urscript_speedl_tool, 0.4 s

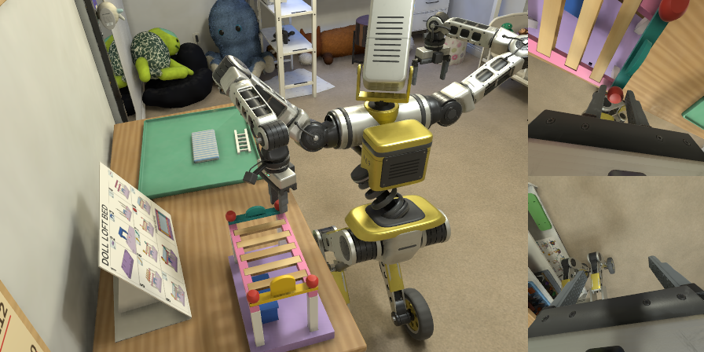R 569 693 1480, 0 100 0, 97 0 24, 110. L -16 709 827, 0 100 0, -50 0 86, 34. Base. Camera 913, -5 60 80, 100 8 0

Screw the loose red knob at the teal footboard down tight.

speedl(in_tool([0.000, 0.000, 0.000, 0.00, 0.00, 0.00]), a=5) # right
rq_move(0) # right
speedl(in_tool([0.000, 0.000, 0.000, 0.00, 0.00, -2.05]), a=5) # left
rq_move(176) # left
set_base([0.000, 0.000, 0.000])
